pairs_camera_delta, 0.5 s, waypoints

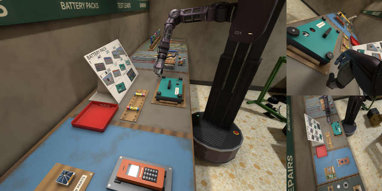R 121 -139 988, 1 84 55, -41 50 -76, 17, tips 14 19 90, 14 60 91, 5 36 62, -8 34 55, -18 33 50. Base. Camera 1266, -1 -84 -54

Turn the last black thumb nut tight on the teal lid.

position x=+11 y=+26 z=-41 grip=+1 thumb thumb_x=+1 thumb_y=+0 thumb_z=+0 index index_x=+0 index_y=+0 index_z=+0 middle middle_x=+0 middle_y=+0 middle_z=+0 ring ring_x=+0 ring_y=+0 ring_z=+0 little little_x=+0 little_y=+0 little_z=+0 | base forward=+0 left=+0 turn_left=+0.0
